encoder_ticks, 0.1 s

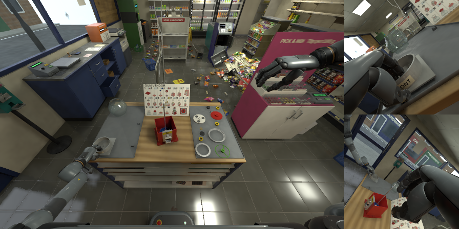R joints 31 65 15 88 122 -102 -48, 518 -360 574, 9 39 -92, 18 90 40, 33, tips 17 22 124, 26 71 125, 6 71 125, -13 40 67. L joints -3 40 -19 54 3 18 40, 503 522 34, 42 0 -91, -91 1 -42, 23, tips 17 -27 123, 25 -67 124, 6 -66 125, -13 -40 67. Torso joints 936. Base. Head 0 46. Camera 131 0 812, 70 0 -72, 0 -100 0
2405,2793,2219,3048,3441,889,1502,33,17,22,124,26,71,125,6,71,125,-13,40,67,2009,2509,1834,2657,2084,2257,2504,23,17,-27,123,25,-67,124,6,-66,125,-13,-40,67,936,0,0,2048,2048,2571

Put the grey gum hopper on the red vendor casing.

2406,2793,2218,3047,3441,889,1501,33,17,22,124,26,72,125,6,71,125,-13,40,67,2008,2509,1834,2658,2084,2256,2504,22,17,-28,123,25,-66,124,6,-65,125,-13,-40,67,936,0,0,2048,2048,2571
